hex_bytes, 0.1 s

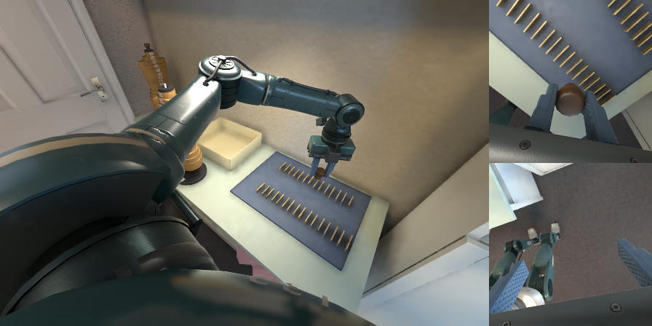R 444 180 -153, 0 100 0, 69 0 -72, 110. L 238 400 400, -1 100 0, 99 1 -13, 32. Base. Head 46 42. Camera 640, 0 67 74, 100 0 0

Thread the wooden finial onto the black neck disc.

80080080080080080000086A8106E58097FC73AC13800800800800800
